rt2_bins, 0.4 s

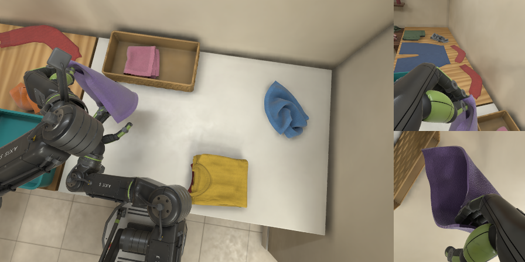R 578 -5 231, 67 -74 -3, 74 67 7, 42, tips 15 18 124, 21 75 125, 4 75 125, -12 76 121, -27 78 109. L 621 56 452, 69 10 -72, 3 -99 -11, 0, tips 15 -43 124, 23 -53 126, 4 -46 125, -13 -46 122, -27 -49 109. Base. Camera 448 -264 897, 19 3 -98, 16 -99 0

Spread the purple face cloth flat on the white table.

0 128 129 129 128 128 128 144 128 128 128 128 128 128 128 128 128 128 128 128 128 128 128 128 128 128 128 128 128 255 128 128 128 128 128 128 128 128 128 128 128 128 128 128 128 128 128 128
